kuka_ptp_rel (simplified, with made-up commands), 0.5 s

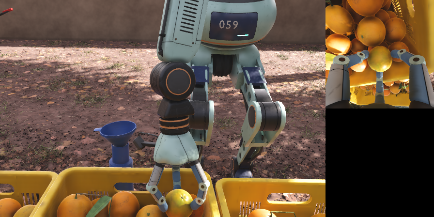R joints 19 81 70 53 15 167, 486 -168 294, 16 8 -98, -55 84 -2, 56, tips 0 -36 146, 32 18 146, -30 17 146. Torso joints 78. Camera 993 -185 690, -93 -3 -36, -4 100 1

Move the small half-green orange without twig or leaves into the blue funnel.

PTP_REL {A1 3.03, A2 -12.79, A3 16.40, A4 8.96, A5 -0.73, A6 -12.12}
GRIP(41.3)
